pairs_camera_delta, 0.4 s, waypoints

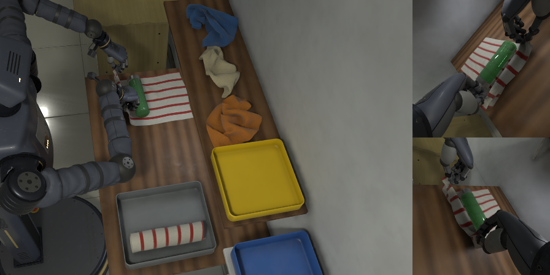R -327 -129 1789, -15 56 81, 65 -56 51, 0, tips 16 43 122, 20 57 125, 5 57 125, -12 53 122, -27 55 109. L -383 -288 1891, -22 52 82, -97 -18 -15, 0, tips 14 -50 119, 21 -56 125, 4 -55 124, -12 -53 122, -27 -55 109. Base. Camera 2424, 12 -53 -84

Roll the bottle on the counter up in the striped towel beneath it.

R: position x=+12 y=-6 z=-3 rotation rx=+0.1 ry=+0.0 rz=+0.0 thumb thumb_x=+1 thumb_y=+13 thumb_z=-6 index index_x=+0 index_y=-10 index_z=-3 middle middle_x=+0 middle_y=-4 middle_z=-2 little little_x=+0 little_y=+0 little_z=+0 | L: position x=+13 y=-6 z=-3 rotation rx=+0.1 ry=-0.9 rz=+0.6 thumb thumb_x=+3 thumb_y=-7 thumb_z=-3 index index_x=+0 index_y=+9 index_z=-3 middle middle_x=+0 middle_y=+2 middle_z=-1 ring ring_x=+0 ring_y=-1 ring_z=+0 little little_x=+0 little_y=+0 little_z=+0 | base forward=+0 left=+0 turn_left=+0.0
